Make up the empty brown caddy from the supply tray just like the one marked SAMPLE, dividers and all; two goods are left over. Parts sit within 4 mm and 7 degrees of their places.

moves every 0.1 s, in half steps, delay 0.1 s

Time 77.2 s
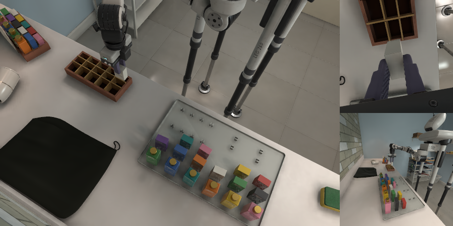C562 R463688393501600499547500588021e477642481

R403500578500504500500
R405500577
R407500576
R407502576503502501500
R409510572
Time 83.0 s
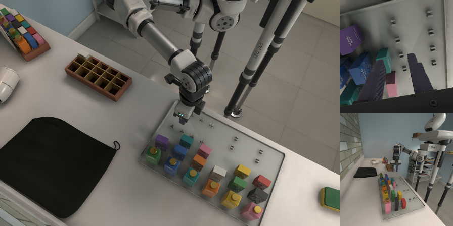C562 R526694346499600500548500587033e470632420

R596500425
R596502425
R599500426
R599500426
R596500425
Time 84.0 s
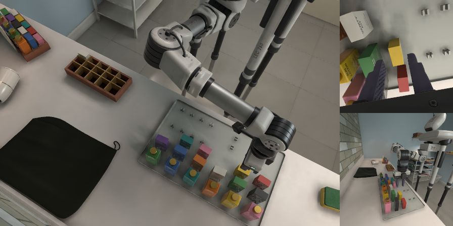C562 R573699311499600501548499588033e502633368

R506546495
R500522500
R500508500
hold
hold
hold
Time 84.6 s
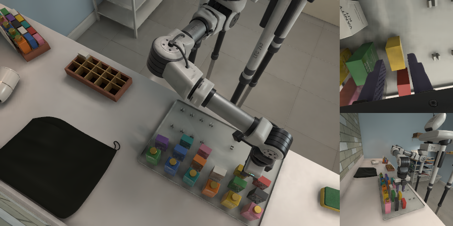C562 R574707309500600500548500588033e504638365

R498510501
R500520500
R500526500
R500522500
R500518500
R500512500
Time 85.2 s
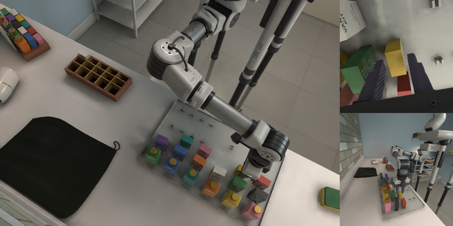C562 R574711309500600501548500588033e504640364

hold
R500502500
R500500500500500500467
hold
hold
hold
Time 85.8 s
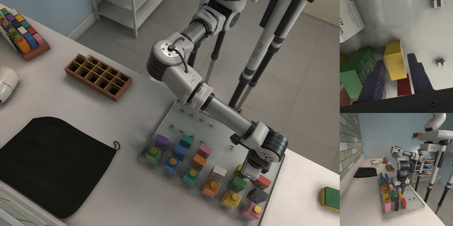C562 R574713309500600500548500588031e504641364

hold
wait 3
R500486500
R498470501
R490442507
R477424517
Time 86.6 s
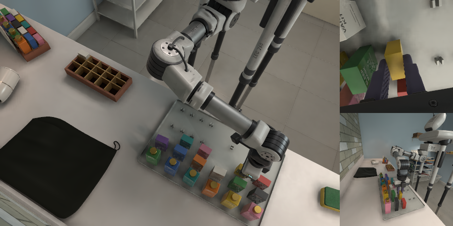C562 R574710309500600500548500588021e504639365

R450430538
R427450559
R410470570502502499500
R406478574
R404484575
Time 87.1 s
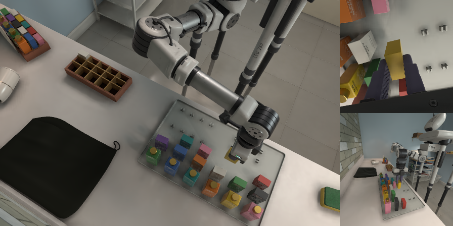C562 R561696320500600500548500588021e492631378

R405486577
R404488575500500500500
R404488575
R404490575
R404492575501502502500e460514618
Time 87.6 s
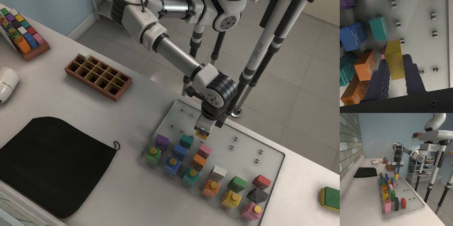C562 R536692339500600500548500588021e475629405

R404492575
R404492575
R404492575
R406492574
R406492574
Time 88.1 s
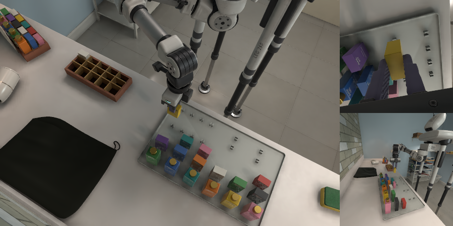C562 R512690357500600499549501587021e468633436

R404492575
R404492575502502499500
R405492577
R407492576
R406492574
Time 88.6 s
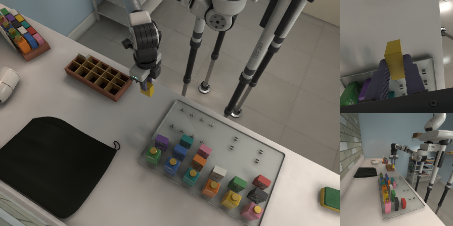C562 R488688376501600500550500587021e471639465

R406492574501502502500
R406494574
R406494574e538484559
R406492574e538476550
R405490577
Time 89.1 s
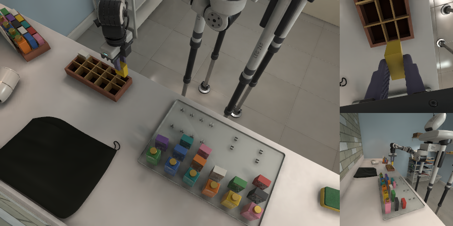C562 R464686395500600500550500586021e478642483

R407492576
R406496574
R410504570501502502500
R428530556
R451556539
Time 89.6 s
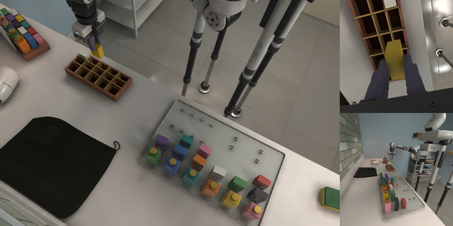C562 R440684413500600499551500586021e484642491

R476560519
R492544506
R500522500
hold
R499500498
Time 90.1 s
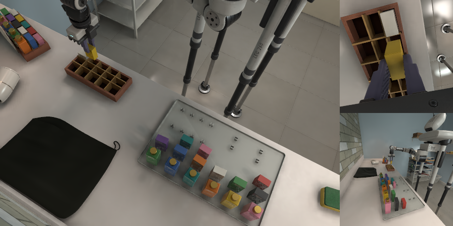C562 R433696419499600500551500586021e484648493

hold
hold
R500516500
R500532500
R500536500
R500530500
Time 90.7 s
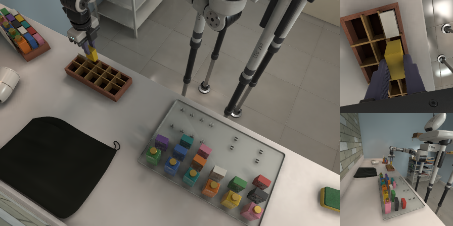C562 R433699419499600500551501586021e484650493

R500528500
R500532500
R500534500
R500536500
R500530500
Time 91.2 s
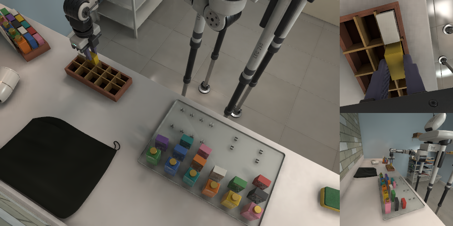C562 R433707419499600500551500586021e484654493

R500522500
R500512500
hold
hold
R500500500500500500512
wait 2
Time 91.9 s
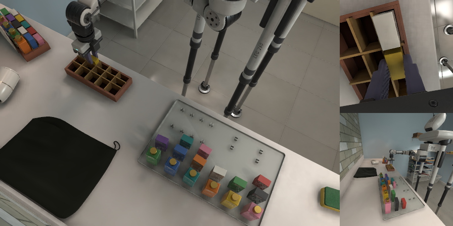C562 R433712419499600500551501586021e484656494

hold
hold
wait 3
R500486500
R502468499
R504438498
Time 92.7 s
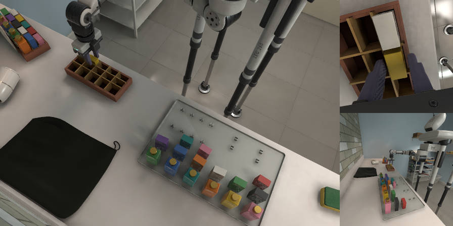C562 R433711419499600500551501586033e484656494

R509420491
R532422470
R558442447
R579468427499498498500
R587490421
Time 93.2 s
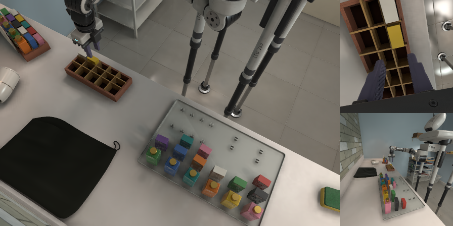C562 R439694413499600500551501586033e483647492

R589500420
R591502419
R590500417500498500500
R590500417
R590500417
